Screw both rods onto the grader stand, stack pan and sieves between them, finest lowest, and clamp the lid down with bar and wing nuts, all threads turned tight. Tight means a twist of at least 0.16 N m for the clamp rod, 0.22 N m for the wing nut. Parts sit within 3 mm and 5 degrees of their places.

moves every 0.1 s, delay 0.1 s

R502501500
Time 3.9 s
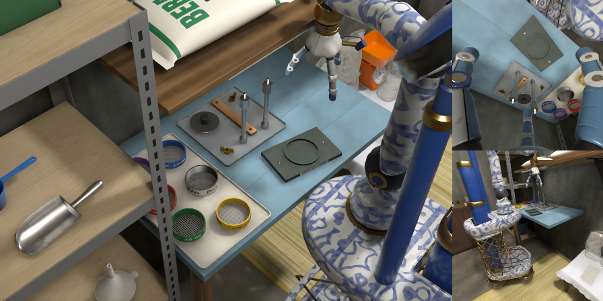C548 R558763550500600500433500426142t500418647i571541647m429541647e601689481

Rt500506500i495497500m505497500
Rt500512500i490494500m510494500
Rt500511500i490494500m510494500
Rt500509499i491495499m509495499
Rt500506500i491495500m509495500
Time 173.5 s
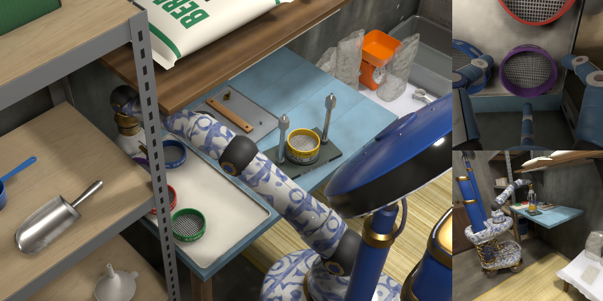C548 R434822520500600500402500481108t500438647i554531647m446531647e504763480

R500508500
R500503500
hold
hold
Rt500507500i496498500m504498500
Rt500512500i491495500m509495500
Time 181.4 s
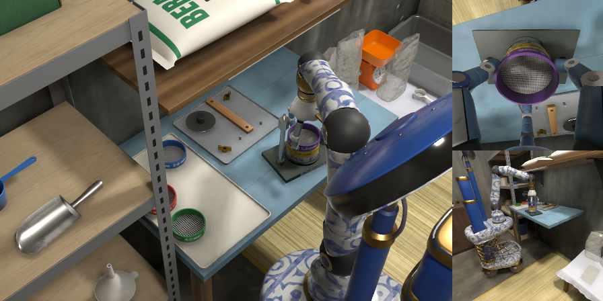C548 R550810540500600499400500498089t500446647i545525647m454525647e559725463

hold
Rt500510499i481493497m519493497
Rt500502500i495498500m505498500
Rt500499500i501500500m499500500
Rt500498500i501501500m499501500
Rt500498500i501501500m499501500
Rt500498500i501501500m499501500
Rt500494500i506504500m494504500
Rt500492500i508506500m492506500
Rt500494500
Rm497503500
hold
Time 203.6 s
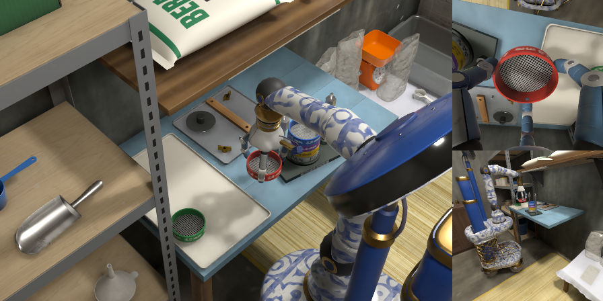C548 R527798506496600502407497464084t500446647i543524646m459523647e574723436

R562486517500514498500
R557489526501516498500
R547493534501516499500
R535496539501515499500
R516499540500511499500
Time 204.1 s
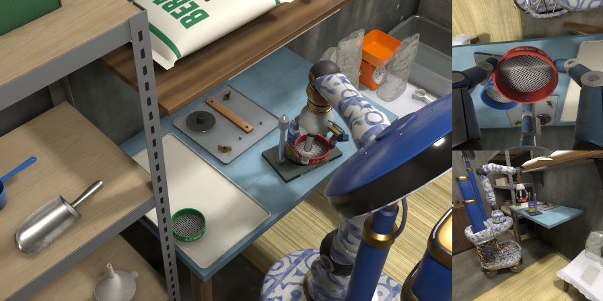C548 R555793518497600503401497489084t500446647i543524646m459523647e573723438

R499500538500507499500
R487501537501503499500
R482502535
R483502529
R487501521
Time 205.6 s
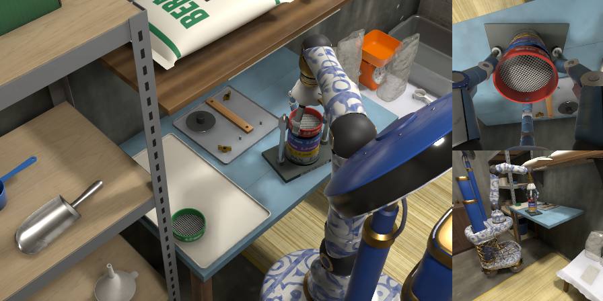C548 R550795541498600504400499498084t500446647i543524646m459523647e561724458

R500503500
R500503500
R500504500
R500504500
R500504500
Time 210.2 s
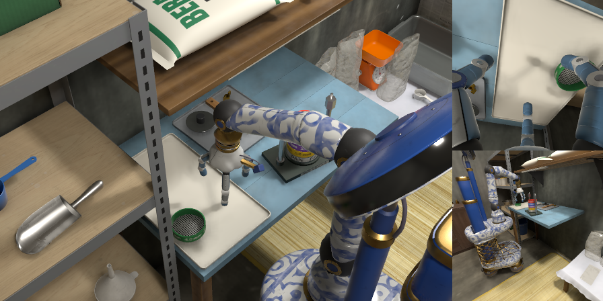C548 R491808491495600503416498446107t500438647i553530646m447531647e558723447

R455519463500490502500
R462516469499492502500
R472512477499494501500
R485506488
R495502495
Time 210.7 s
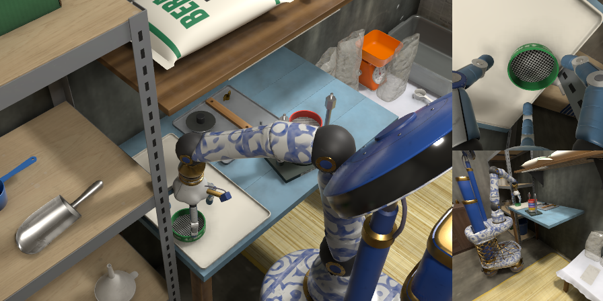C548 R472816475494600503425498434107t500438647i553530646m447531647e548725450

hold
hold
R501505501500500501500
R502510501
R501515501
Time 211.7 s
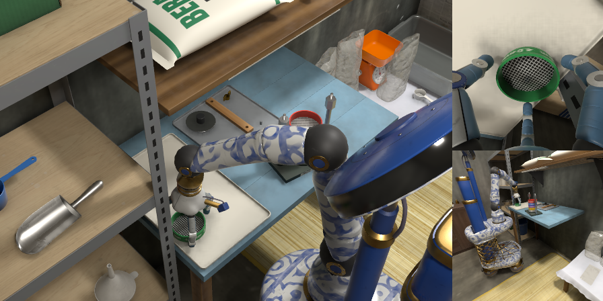C548 R472825475493600502425497434107t500438647i553530646m447531647e546725452

hold
hold
Rt500507500i495497500m504498500
Rt500512500i490494500m509495500
Rt500512500i489494500m510494500
Ri495498500m510494500
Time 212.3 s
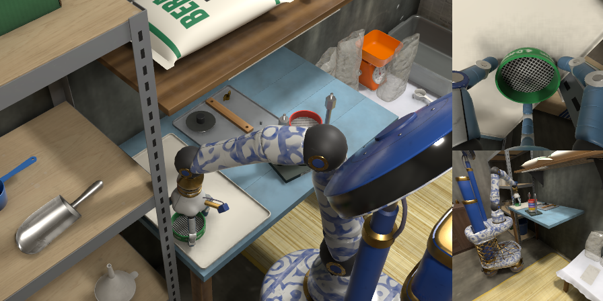C548 R472825475493600503425496434093t500446647i547527646m452528647e546725452

Rt500492500i500501500m504498500
Rt500497500i494496500m504497500
Rt500506499i483490498m515491498
Rt500518498i474485494m524486494
Rt500520498i474485494m525486494
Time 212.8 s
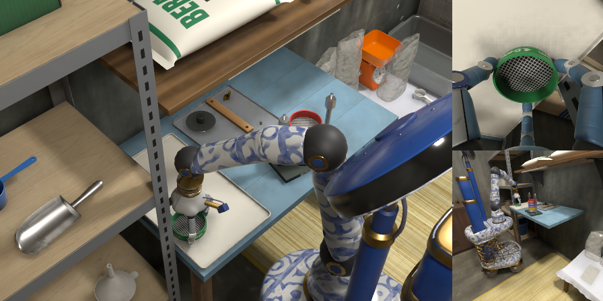C548 R472825475493600503425496434085t500445647i543524646m458523647e546725452

hold
Rm524488494
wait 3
R500496500
R500491500
R501485499499499500500
R501480499
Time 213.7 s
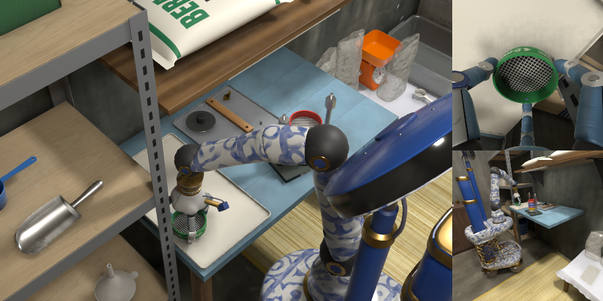C548 R472822475493600502425496434084t500446647i542524646m458523646e546725451

R501479500
R501483500
R500490500
R500496500
hold
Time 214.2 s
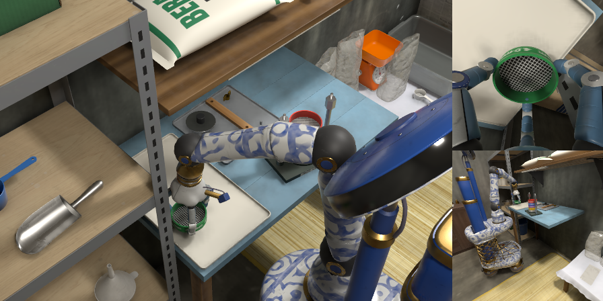C548 R472814475493600502425496434084t500446647i542524646m458523646e549724450

hold
R512495508500502500500
R526490518500505499500
R541484526499508499500
R549481531499510498500
R554479533499511498500
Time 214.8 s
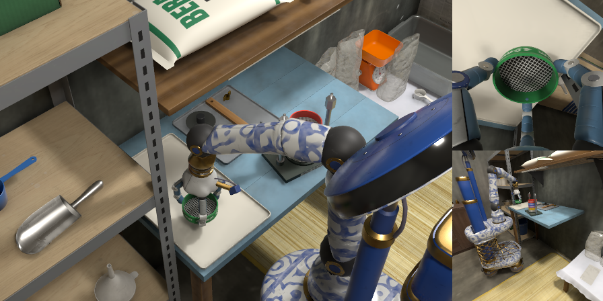C548 R485810483494600501420496440084t500446647i542524646m458523646e560723446

R554480533499511498500
R556480532500511498500
R557480530500512498500
R558479526500512497500
R559479523500511497500
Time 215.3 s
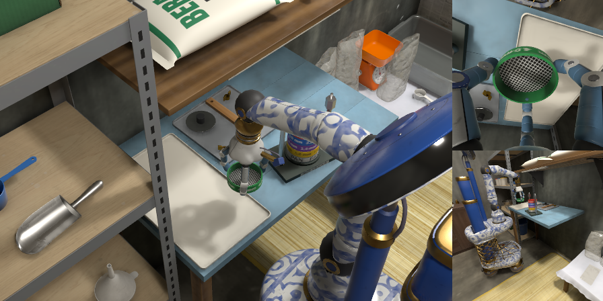C548 R514799499496600501409496458084t500446647i542524646m458523646e572723439

R561479521501511498500
R561480520501512499500
R559482524501514499500
R557484529501515499500
R549488535502516499500
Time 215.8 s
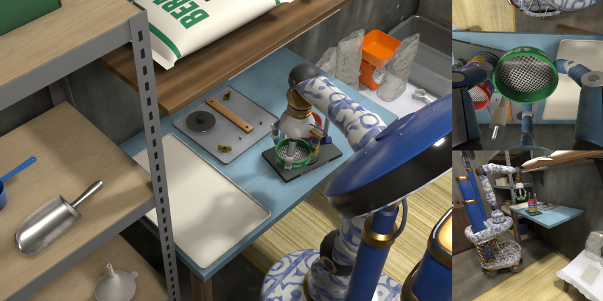C548 R545789511497600503402497479084t500446647i542524646m458523646e577724434

R539492538502515499500
R520497537502510499500
R502499536501506499500
R488501536
R481502535
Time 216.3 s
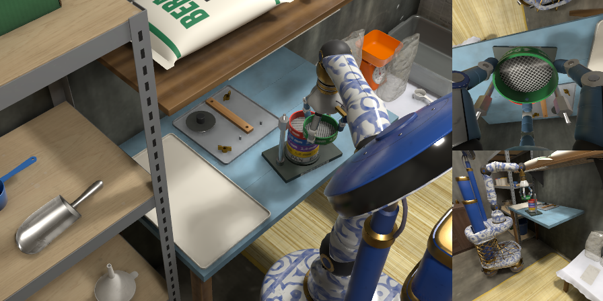C548 R556787529497600504400498498084t500446647i542524646m458523646e568723448

R483502528
R487501521
R493500511
hold
hold
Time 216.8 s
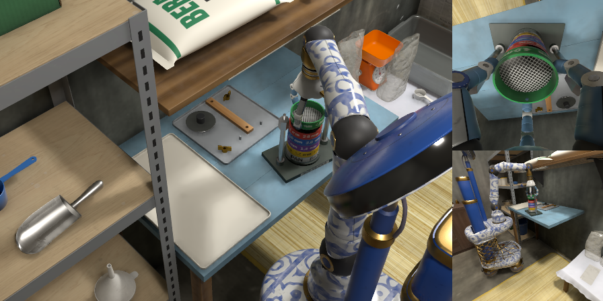C548 R550788540498600504400498498084t500446647i542524646m458523646e562724457

hold
R500500500i476485494
R501502500501500500500
R501504500
R500505500
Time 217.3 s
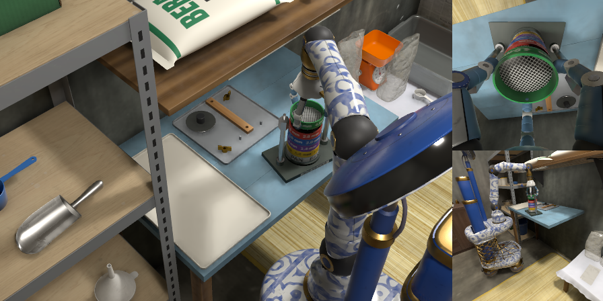C548 R550788540498600506400498498084t500446647i543524646m458523646e562724456

R500505501
R500504500
R500503500
R500503499
R500504499
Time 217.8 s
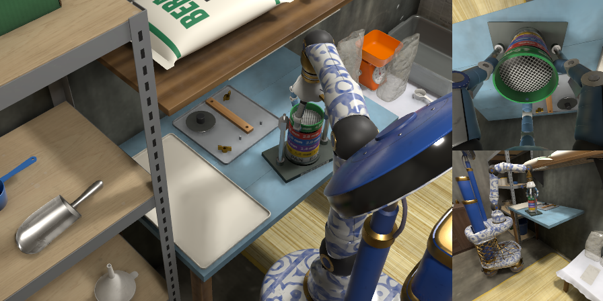C548 R550790540498600506400498498084t500445647i543524646m458523646e562724456

R500504500
R499504500
R500503500
R500499500
hold
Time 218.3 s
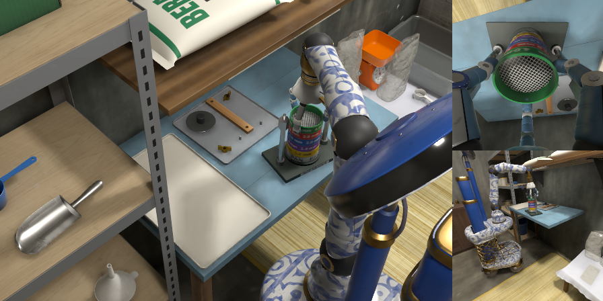C548 R550792540498600506400498498084t500445647i543524646m459523646e562724456

R500500500
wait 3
R500500500500500500500t500515499i480488496m519490497
Rt500506500i492495499m507496499
Rt500499500i501500500m499500500
Rt500499500i501501500m499501500
Rt500498500i501501500m499501500
Rt500498500i501501500m499501500
Rt500495500i505503500m495503500
Rt500496500i506504500m493504500
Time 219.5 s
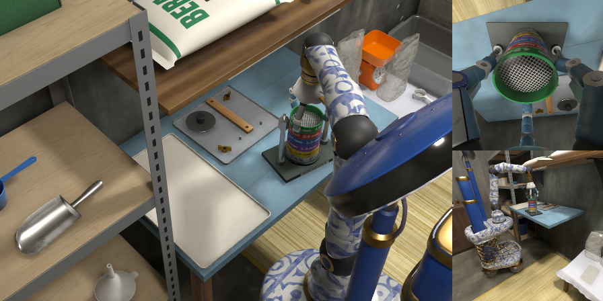C548 R550792540498600506400498498092t500441647i546526646m455525646e562724456

Rt500499500
Rt500503500i502502500
Rm499501500
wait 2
R500497500
R500494500501500501500
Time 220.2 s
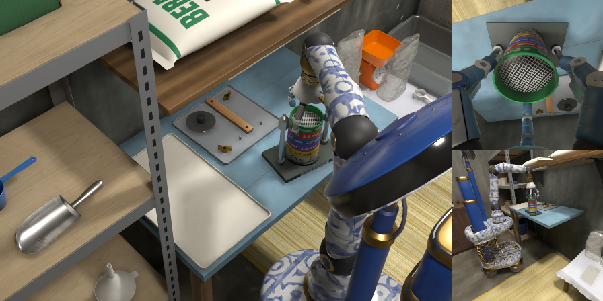C548 R550792540498600506400498498100t500442647i550529646m450528646e562724456

R500489500
R500486500502500501500
R500488500502500501500
R500492499
R500496500
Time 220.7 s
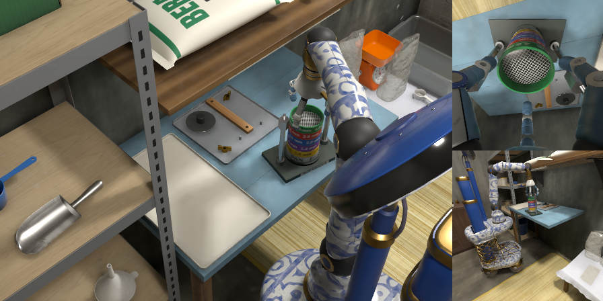C548 R550786540496600509400496498100t500442647i550529646m450528646e563723454

hold
hold
hold
R495495489500503501500t500505500i495497500m505498500
R489492478500507501500t500510500i490494500m510495500
R479492471501511502500t500511500i489494500m511494500
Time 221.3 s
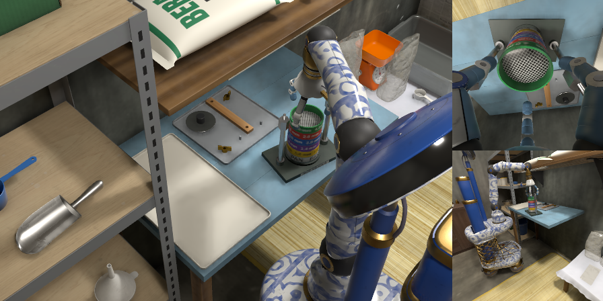C548 R549785539496600508400496499098t500443647i549529646m451528646e564723453

R470499471501514503500t500508500i489494500m510494500
R461511475501515504500t500506500i490494500m510494500
R456523481500513504500t500509500i490494500m510494500
R454534490500510503500t500512500i490494500m510494500
R456541498501506503500t500512500i496498500m504498500
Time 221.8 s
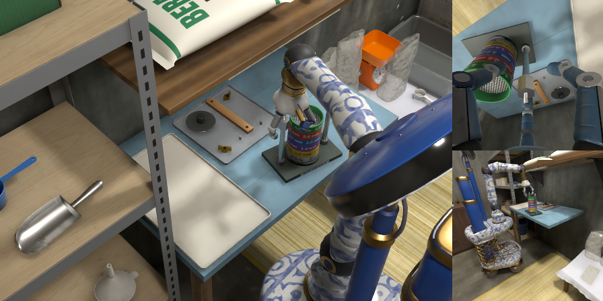C548 R530790525493599512403491524061t500459647i532519646m468519647e568722444

R458545509t500505500i496498500m504498500
R461544520500499501500i499499500m501499500
R463539533499497500500t500505498i492495498m508495498
R466532542499495500500t500503500i499499500m502499500
R468525549499494500500t500506498i494496498m507496498
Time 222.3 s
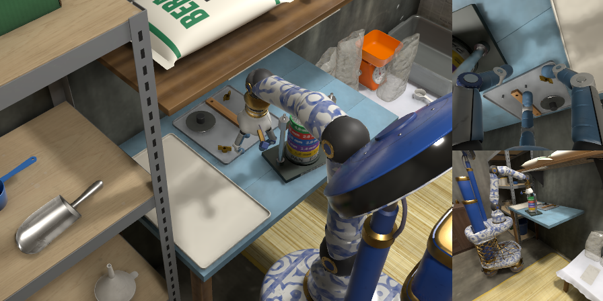C548 R509811534493599511404490525043t500469646i525514646m475514646e550726462

R468518553499494499500t500512497i487492495m514492495
R468510555499493499500t500499501i502501501m498501501
R465505554500491499500
R461501550500489499500t500493502
R458498544500488498500
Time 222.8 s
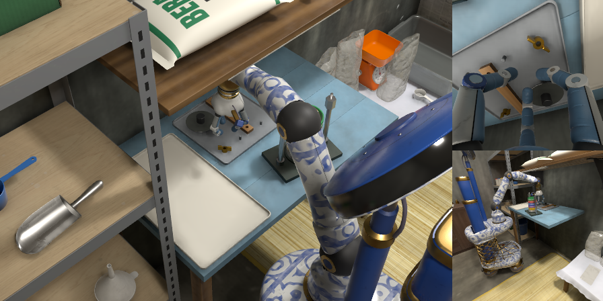C548 R491818561495600507401494513039t500471647i524513646m477513646e532745489

R463498532500489499500
R472500519500491499500
R485500509500494500500
hold
hold
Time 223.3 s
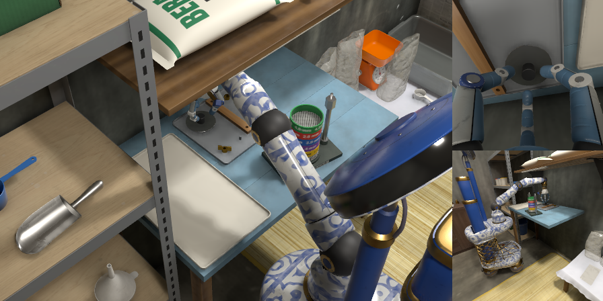C548 R477817572497600505400497498043t500470646i526515646m474515647e524764502

hold
R500503501501500500500
R500507501
R500511501
R500513501
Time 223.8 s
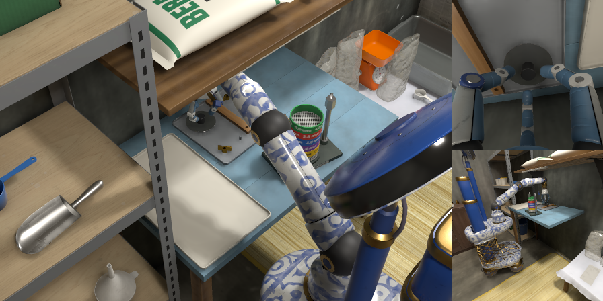C548 R477819573496600506400496498043t500470646i526515646m474515647e524763501

R500511501
R500507501
hold
R500501500
hold
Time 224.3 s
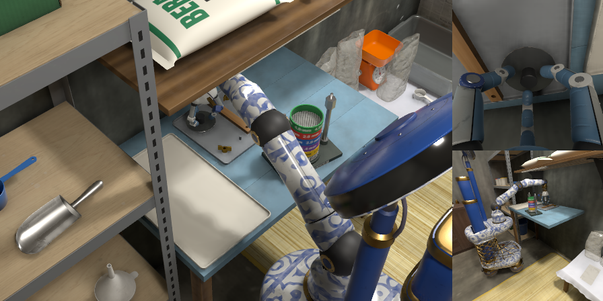C548 R477823573496600506400496498043t500470646i526515646m474515647e524763501

hold
Rt500503500i498499500m503499500
Rt500508500i493496500m508496500
Rt500512500i490494500m511494500
Rt500511500i490494500m509494500
Rt500503499i495498498m505497498
Rt500505497i492496496m508495496
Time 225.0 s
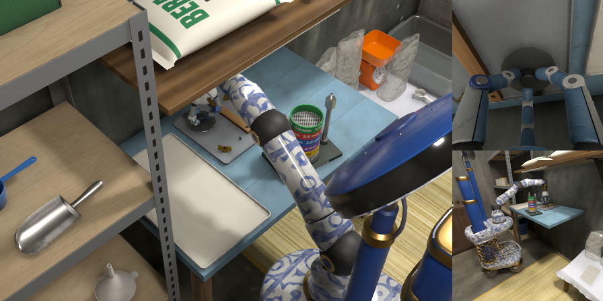C548 R477823573496600506400496498023t500481647i518510647m483510647e524763501

Rt500509495i488493493m512493493
Rt500509496m511494494
Rt500505498i493496497m507497497
hold
hold
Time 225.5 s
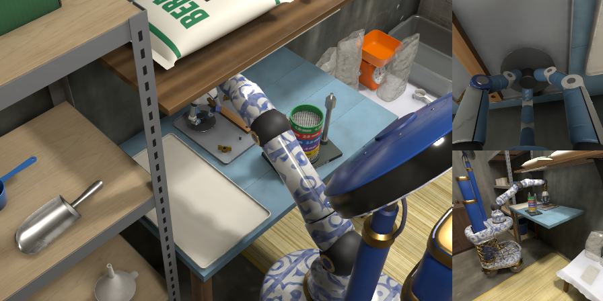C548 R477824573496600506400496498021t500482646i517509646m484509646e524763501

hold
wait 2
R500498500
R500493500
R500488499
R500486499
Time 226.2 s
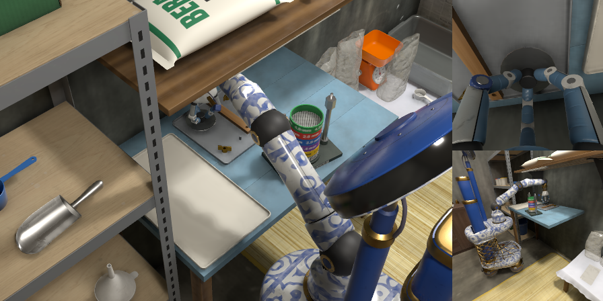C548 R477822573496600506400496498021t500482646i517509646m484509646e524763501

R500486499
Rt500506498i491495496m509495496
R500497499t500507497i489494495m510494495
R500499500t500508497
R500499500
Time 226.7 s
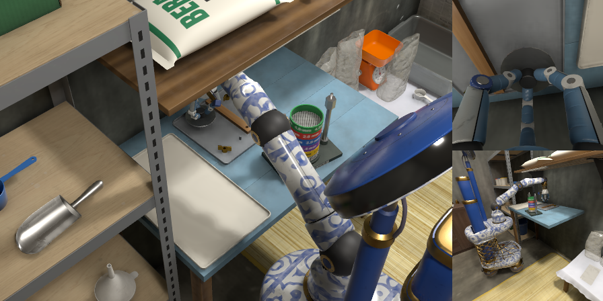C548 R476818573496600506400496498021t500482646i517509646m484509646e524763501

R502500499
R513500494500501501500
R526500486500503502500
R540497474499504503500
R547496465499505503500
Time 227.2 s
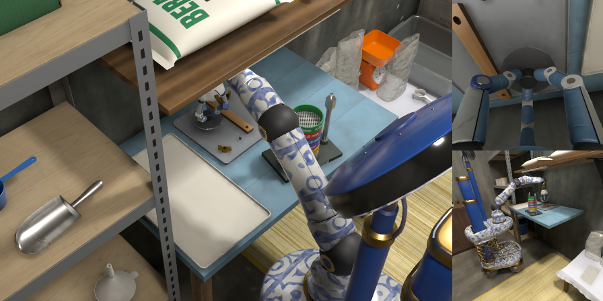C548 R484818569494600506400494500021t500482646i517509646m484509646e528755497

R547492457499505502500
R543490453499505501500
R538488448498505500500
R533486445498505499500
R529483444498504498500
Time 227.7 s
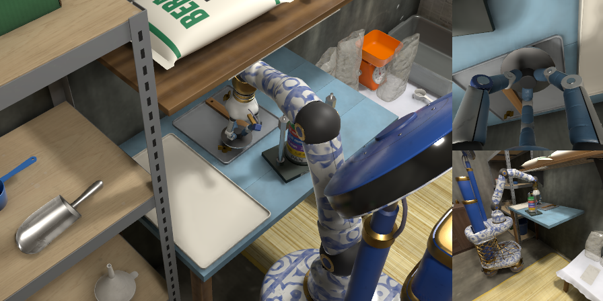C548 R507813542491599507401490510021t500482646i517509646m484509646e549728468

R528479446498503498500
R530474450497501497500
R533469457497499497500
R539464465498497497500
R544462474498496497500
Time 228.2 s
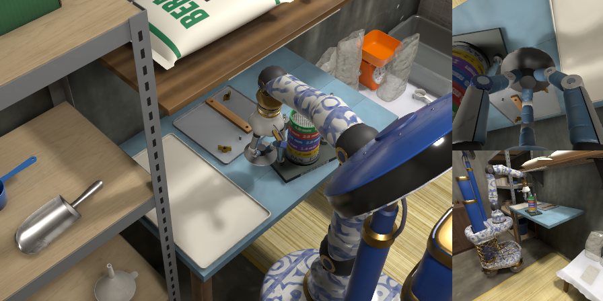C548 R524799518494600505401493511021t500482646i517509646m484509646e567722444

R548461484499495497500
R551463492499495498500
R554469504499495498500
R553476514500495497500
R544484522500495497500
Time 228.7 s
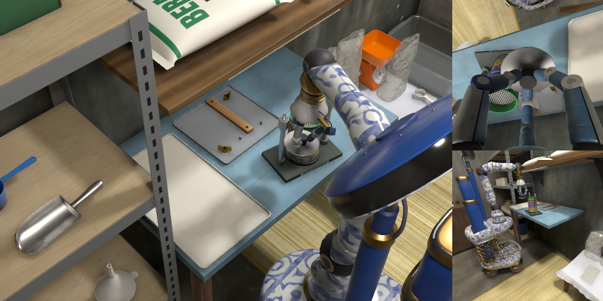C548 R551782516495600505400495502021t500482646i517509646m484509646e575723434

R533490527501496498500
R514496531
R497499532
R485501534
R482502534
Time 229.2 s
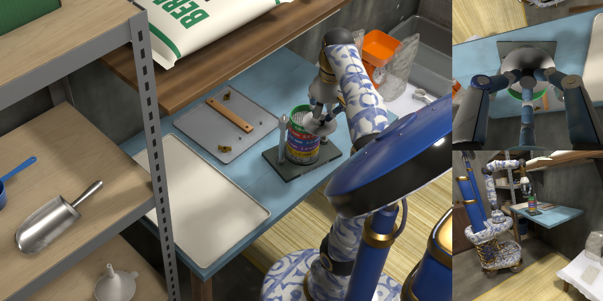C548 R556780531496600505400497498021t500482646i517509646m484509646e568723447

R484502528
R488501520
R494500510
R498500503
hold
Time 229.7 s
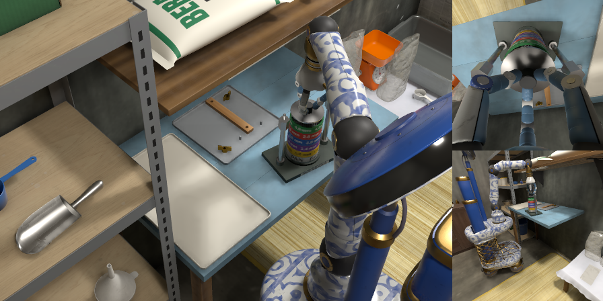C548 R551781540497600506400497498021t500482646i517509646m484509646e562724456

hold
hold
R501502500
R501504500500500499500
R501505500
R500505500
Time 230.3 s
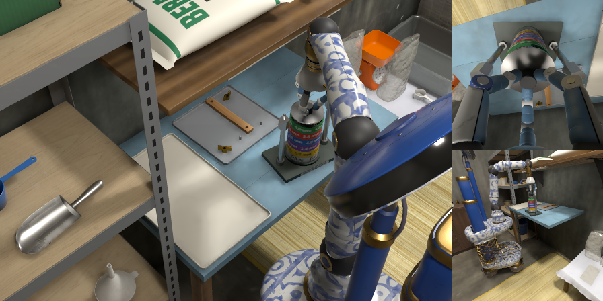C548 R551782540497600506400498498021t500482646i517509646m484509646e562724456

R500504500
R500503500
R500503500
R500503500
R500504501
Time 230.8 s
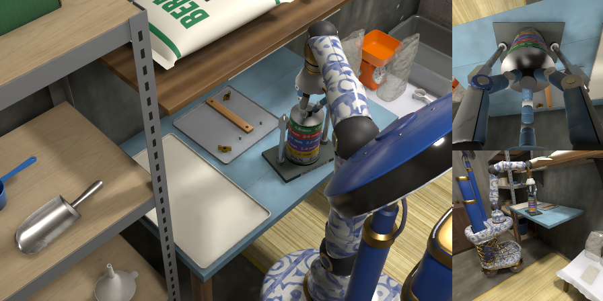C548 R551784540498600506400498498021t500482646i517509646m484509646e562724456

R500505500
hold
R500499500
hold
R500500500
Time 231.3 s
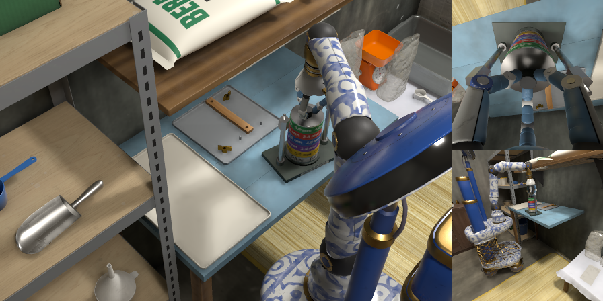C548 R551785540498600506400498498021t500482646i517509646m484509646e562723456

hold
Rt500508496i490493495m510496495
hold
Rt500506497i492495496m508497496
Rt500502499i497498499m503498499
Rt500499500i500501500m499500500
Rt500499500i501501500m499500500
Rt500498500i502501500m498501500
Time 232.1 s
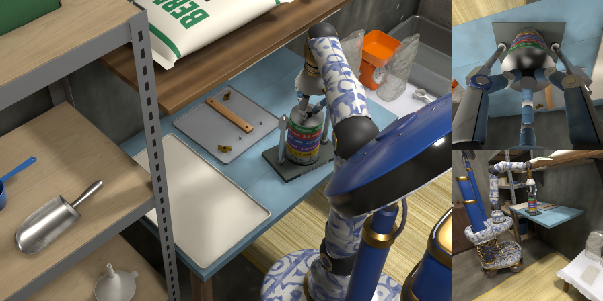C548 R551785540498600506400498498025t500480646i519510646m483510646e562724456

Rt500498500i502501500m498501500
Rt500494500i505503500m494503500
Rt500489500i509506500m490506500
Rt500490500
Rm494504500
Rt500497500
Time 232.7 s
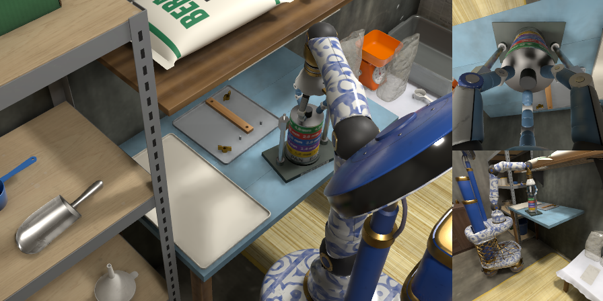C548 R551785540498600506400498498047t500469646i527516646m473516646e562724456

hold
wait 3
R500495500
R501490500
R501483499499500500500
R503477497
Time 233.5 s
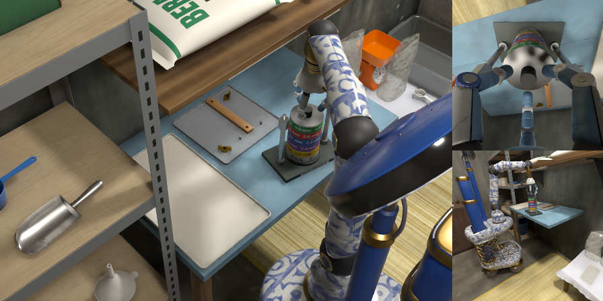C548 R551781540498600505400498498049t500467646i528516646m472516646e562724456

R507470493497500499500
R511466489496500498500
R511470489496500498500
R509477491497500499500
R505488495
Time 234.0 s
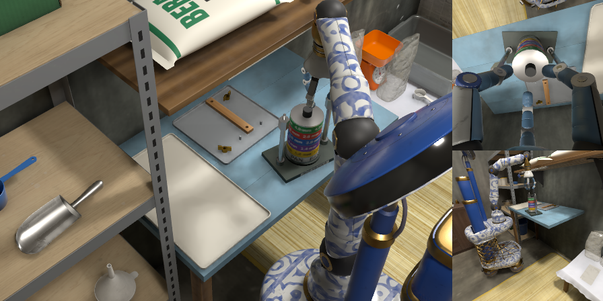C548 R556766535500600501400500498049t500467646i528516646m472516646e563724457

R501496498
hold
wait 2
B501495497
B503485492
B505474486
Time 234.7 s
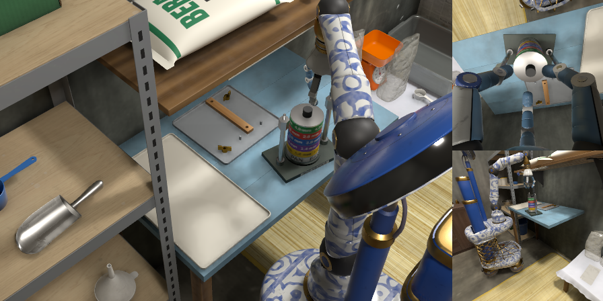C548 R557765536500600500400500499049t500467646i528516646m472516646e564724459

B507464480
B509455474
B510446469
B511439466
B512437465
